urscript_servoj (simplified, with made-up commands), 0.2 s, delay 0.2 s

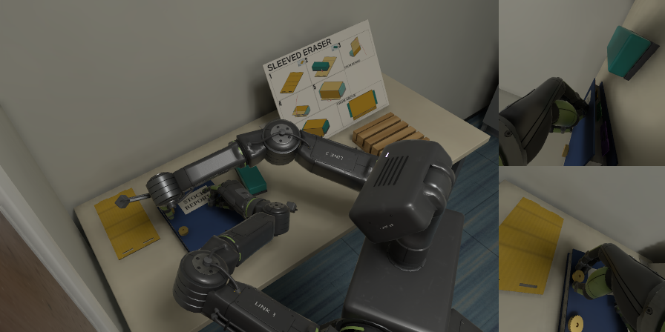R joints 104 1 -106 55 -106 93 -78, 622 -54 845, -1 0 -100, 64 -76 -1, 20, tips 15 28 125, 24 64 125, 6 63 124, -10 42 57, -22 42 51. L joints 103 -3 -112 104 -161 81 -97, 509 -130 840, 70 12 -70, -61 59 -52, 0, tips 12 -46 122, 21 -51 126, 4 -51 127, -12 -47 122, -28 -85 109. Torso joints 231. Base. Camera 60 478 1748, 34 -61 -72, -90 -42 -7
right: servoj([1.8076, 0.0135, -1.8441, 0.9686, -1.8440, 1.6298, -1.3575])
right: rq_move(201)
right: set_thumb([0.015, 0.028, 0.125])
right: set_index([0.024, 0.064, 0.125])
right: set_middle([0.006, 0.063, 0.124])
right: set_ring([-0.010, 0.042, 0.057])
right: set_little([-0.022, 0.042, 0.051])
left: servoj([1.7900, -0.0470, -1.9580, 1.8098, -2.8046, 1.4122, -1.6941])
left: rq_move(255)
left: set_thumb([0.012, -0.046, 0.122])
left: set_index([0.021, -0.051, 0.126])
left: set_middle([0.004, -0.051, 0.127])
left: set_ring([-0.012, -0.047, 0.122])
left: set_little([-0.028, -0.085, 0.109])
set_torso([0.231])
set_base([0.000, 0.000, 0.0000])

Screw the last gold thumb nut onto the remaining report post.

right: servoj([1.8140, 0.3073, -1.7904, 1.3178, -1.8839, 1.1898, -1.9837])
right: rq_move(189)
right: set_thumb([0.015, 0.029, 0.125])
right: set_index([0.024, 0.066, 0.125])
right: set_middle([0.006, 0.067, 0.125])
right: set_ring([-0.010, 0.041, 0.066])
right: set_little([-0.021, 0.039, 0.060])
left: servoj([1.7795, -0.0479, -1.9685, 1.8050, -2.7970, 1.4031, -1.6956])
left: rq_move(254)
left: set_thumb([0.015, -0.047, 0.122])
left: set_index([0.020, -0.043, 0.123])
left: set_middle([0.005, -0.047, 0.124])
set_base([0.000, 0.000, 0.0002])
